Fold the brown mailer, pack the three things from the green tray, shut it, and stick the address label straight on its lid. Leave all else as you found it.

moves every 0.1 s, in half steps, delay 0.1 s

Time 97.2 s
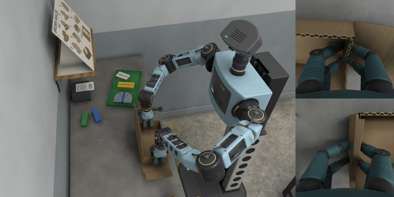C547 R498805484500600500517500402003t519506626i519525630m481525631r481506626e531751553 L509809429485599506519509402000t518508631i519494628m481497630r481509630e557724367

Rm500482494
R502504493
R502506493
hold
Rt499509495i500479492m500481493r500515490
hold
hold
Ri501478492r500514491
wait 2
R500500497t500508496r500514492
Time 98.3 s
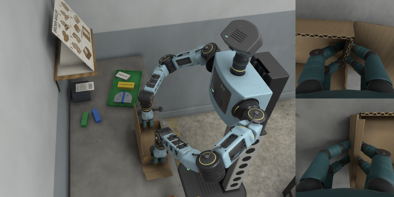C547 R498805485500600500518500402003t518507627i519526630m481526631r481506626e531751553 L509809429485599506519509402000t518508631i519494628m481497630r481509630e557724367

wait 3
R502500499
Ri501477491r501513492
hold
hold
Rt500507496m500480492r501512493
hold
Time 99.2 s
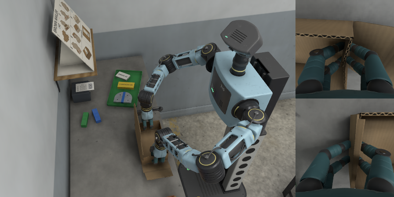C547 R498805485500600500518500402004t519506627i519526630m481526630r481506627e531751553 L509809429485599506519509402000t518508631i519494628m481497630r481509630e557724367

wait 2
Rt500505497i501481493m500484494r501509495
Rt500502499i500493498m500494498r500504498
Rt500499500i500501500m500501500r500499500
Rt500497500i500503500m500503500r500497500
Rt500495500i500504500m500504500r500495500
R500500500t500471502i500515500m500515500r500472502
Rt500471503i500519500m500519500r500465503
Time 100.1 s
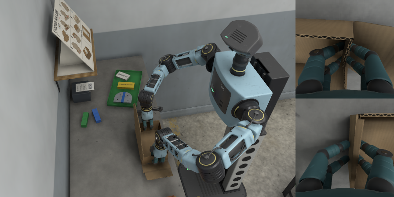C547 R498805484500600500518500402020t519497628i519533631m481533631r481498628e531751553 L509809429485599506519509402000t518508631i519494628m481497630r481509630e557724367

Rt500476503i500519500m500518500r500474503
Rt500490501i500514499m500513499r500488501
Ri500507500
Ri500497500
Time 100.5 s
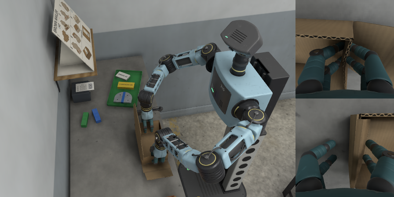C547 R498805485500600500518500402062t519474631i519552630m481551630r481473631e531751553 L509809429485599506519509402000t518508631i519494628m481497630r481509630e557724367

Ri500493501m500499500
Ri500492501m500495501
Ri500492501m500490501
Rm500488501
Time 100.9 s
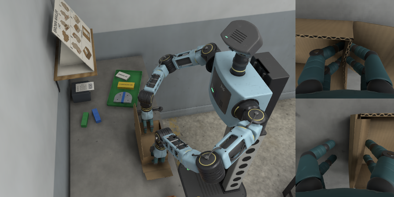C547 R498805484500600500518500402059t519473631i519548631m481549631r481473631e531751553 L509809429485599506519509402000t518508631i519494628m481497630r481509630e557724367

Ri500494500m500488500
Ri500495500m500489500
Rm500490500
Ri500501500m500490500
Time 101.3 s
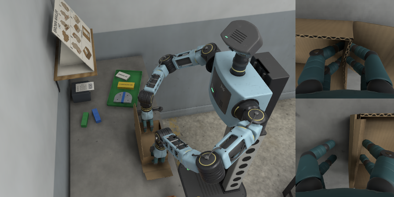C547 R498805484500600500518500402054t519473631i519543631m481541631r481473631e531751553 L509809429485599506519509402000t518508631i519494628m481497630r481509630e557724367

Ri500501500
Ri500498500m500491500
Ri500494500m500492499
Ri500491500
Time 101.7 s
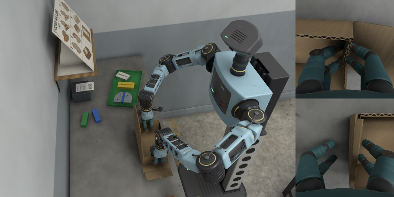C547 R498805484500600500518500402053t519473631i519542631m481537632r481473631e531751553 L509809429485599506519509402000t518508631i519494628m481497630r481509630e557724367

Ri500490500
Ri500490500
Ri500490499
Ri500490499m500497499
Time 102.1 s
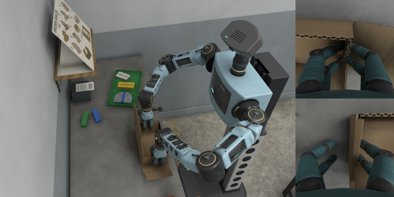C547 R498805484500600500518500402043t519473631i519533632m481533631r481473631e531751553 L509809429485599506519509402000t518508631i519494628m481497630r481509630e557724367

Ri500491499
R500498500i500491499m500501500
R503482495m500504501
R504462489i500491499m500503501
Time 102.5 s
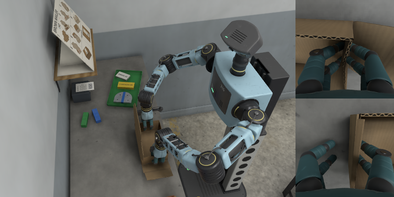C547 R498805484500600500518500402040t519473631i519530631m481532630r481473631e531751553 L509809429485599506519509402000t518508631i519494628m481497630r481509630e557724367

R504440489m500499501
R502426493m500495500
R500432503m500493500
R499452511500500500500m500495500
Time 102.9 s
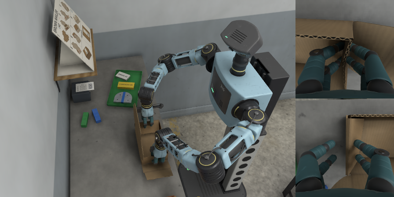C547 R498794483500600500518500402034t519473631i519524631m481530631r481473631e529748552 L509809429485599506519509402000t518508631i519494628m481497630r481509630e557724367

R497476518i500498499
R497496518i500503500
R499506514i500505501
R501512507i500505501
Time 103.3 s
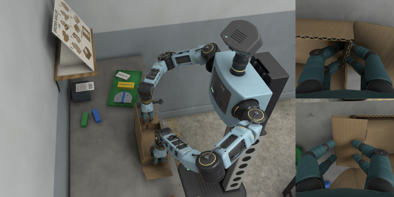C547 R497792486500600500518500402034t519473631i519524631m481528631r481473631e529746555 L509809429485599506519509402000t517508631i519494628m481497630r481509630e557724367

R500512503
R500512500
hold
Ri500502500
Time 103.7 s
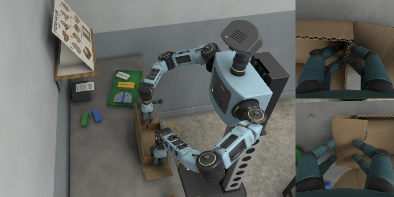C547 R498793486500600500518500402036t519473631i519526631m481527631r481473631e529747555 L510809429485599506519509402000t517508631i519494628m481497630r481509630e557724367

hold
R500508500
Ri500503500
Ri500503501
R500508500
R500512500i500504501m500500501
hold
R500514500
hold
Ri500505501
hold
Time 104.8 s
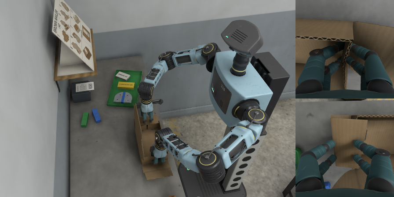C547 R498793486500600498518499402036t519473631i519526630m481527631r481473631e530747556 L510809429485599506519509402000t517508631i519494628m481497630r481509630e556724367

Ri500506502m500501502
hold
R500516500
R500518500i500507501
R500520500
hold
Ri500508502
hold
Rm500502502
Ri500509502
R500518500t500489500i500521500m500514501r500489500 L505512496500500500500
R500516500i500523500m500516501 L505510493500500503500
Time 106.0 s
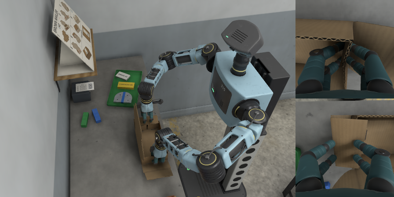C547 R497793486499600498518498402037t519473631i519526631m481527631r481473631e530747556 L510809429485599506519509402000t517508631i519494628m481497630r481509630e556724367

R502512499i500525500m500518501 L505510490498500504500
R503508495i500524499m500517500 L507508486500500506500
R505502493500500500500i500523499m500517500 L505508485500500506500
R506498498490500498500m500516500 L507508486
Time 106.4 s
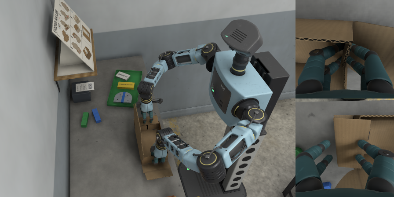C547 R497793487500600498518498402060t519462631i519539630m481536631r481463631e530747556 L510809428483598505518509402000t517508631i519494628m481497630r481509630e558724366

R507500505480500496500
R506502513471500493500i500496500m500505500 L505508496
R505506515462500493500i500487501m500494500
R502512512459500493500i500486501m500491500
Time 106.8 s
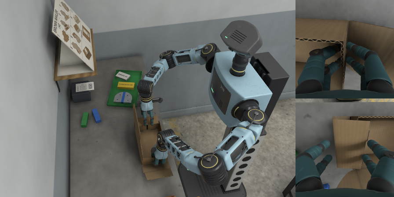C547 R498793487503599486518486403072t519462631i519551630m481548631r481463631e534747563 L510808427481598505518509402000t518508631i519494628m481497630r481509630e558724365

R502514506459500493500i500490501m500491500
R501514502462500493500m500494500
R500510500469500495500
R500506500479500497500
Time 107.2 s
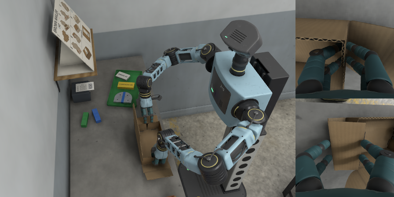C547 R498795488506594467517466407061t519462631i519540631m481540631r481463631e539748569 L510808427481598505518509402000t518508631i519494628m481497630r481509630e558724365

hold
Rr500500501
hold
Rt500500501
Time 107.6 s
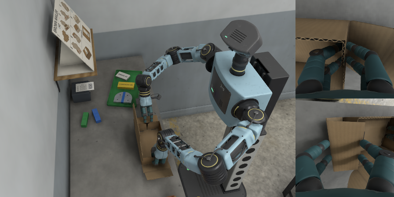C547 R498795488507591458516457411060t519462631i519538631m481538631r481462631e542749571 L510808427481598505518509402000t518508631i519494628m481497630r481509630e558724365

R503502497
hold
Rr500501500
R504502499
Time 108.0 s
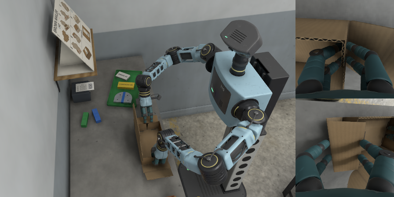C547 R498795488507590458516457411061t519461632i519539631m481538631r481461631e542749571 L510808427481598505518509402000t518508631i519494628m481497630r481509630e558724365

Rr500502500
Ri500499500
R503500497
hold
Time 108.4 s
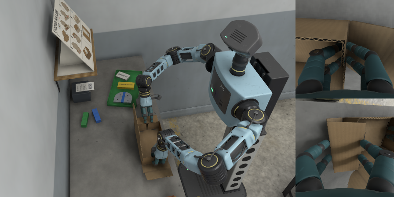C547 R498796488507590458516457411061t519461632i519539631m481538631r481461631e542749571 L510808427481598505518509402000t518508631i519494628m481497630r481509630e558724365

Rt500501500
Rt500500499m500495500r500501500
R502500499497500500500t500504499i500493499m500493499r500507499
R502500499494502500500t500517497i500474495m500475495r500526495
R503500495492502499500t500528493i500459486m500460486r500542486
R504500486492502499500t500525493i500463485m500463485r500538485
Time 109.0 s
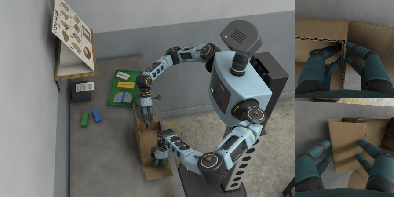C547 R499796488508590457516456411048t519467630i519531630m481531630r481468631e542749571 L510808427481598505518509402000t518508631i519494628m481497630r481509630e558724365

R506500476492500499500t500494503i500511504m500511504r500490504
R508504475493500498500t500486506i500526509m500526509r500478507
Rt500485505i500532510m500532510r500474507
Rt500495501i500517503m500516503r500485502
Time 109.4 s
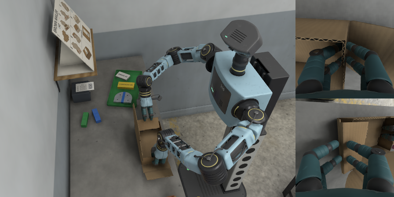C547 R499796486508588453515452414025t519477630i519518629m481518629r481480630e543750571 L510808427481598505518509402000t518508631i519494628m481497630r481509630e558724365

R502498496i500503500m500502500r500498500
Ri500496499m500496499r500504499
R502500499 L502500499
hold
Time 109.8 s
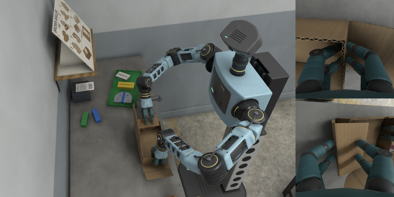C547 R499796484508587452515451414044t519471631i519532631m481531631r481469631e542750571 L510808427481598505518509402000t518508631i519494628m481497630r481509630e558724365

Ri500498500
Rm500498500
hold
Rr500501500
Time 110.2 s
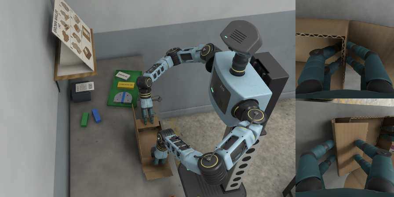C547 R499796484508587452515451414042t519471631i519529631m481529631r481471631e543750571 L510808427482598505518509402000t518508631i519494628m481497630r481509630e558723365

R502500493t500501500
R504500483 L502506499
R505500475507500502500 L502508499502500499500
R507500471515500503500t500501499 L503510497
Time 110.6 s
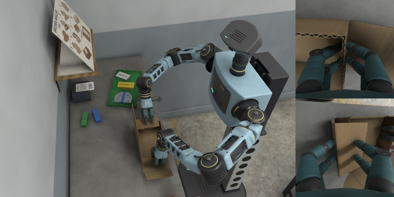C547 R500796483508587452515451414041t519472631i519529631m481528631r481471631e542751569 L510808427482598505518509402000t518508631i519494628m481497630r481509630e558724365

R507504471525500505500
R505506472534500505500
R505506475548500507500t500501500
R503506482564500511500
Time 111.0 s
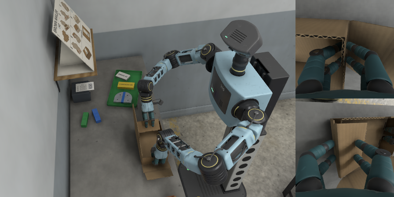C547 R500797479507592462516462409040t519472630i519528631m481528631r481471631e538751564 L510808427482598506518509402000t518508631i519494628m481497630r481509630e558724365

R500510487566500512500
R497518490549500511500
R496528493529500507500
R496536501
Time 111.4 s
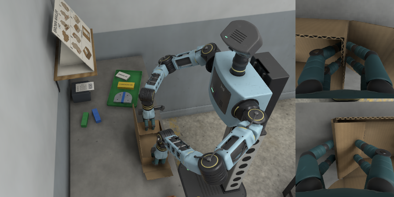C547 R500799477501600496517496402040t519472631i519528631m481528631r481472631e529751549 L510808427482598506518509402000t518508631i519494628m481497630r481509630e558724365

R497538508t500500501 L502508499499500498500
R495538515m500501500
R497530515
hold
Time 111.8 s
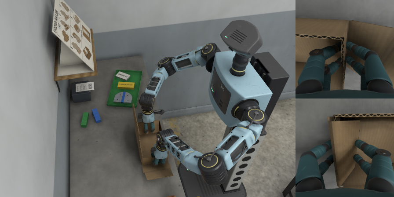C547 R499805478500600500517500401040t519472631i519528631m481528631r481472631e529752548 L510808427482598506518509402000t518508631i519494628m481497630r481509630e558724365

hold
hold
Rm500499500
Ri500499500
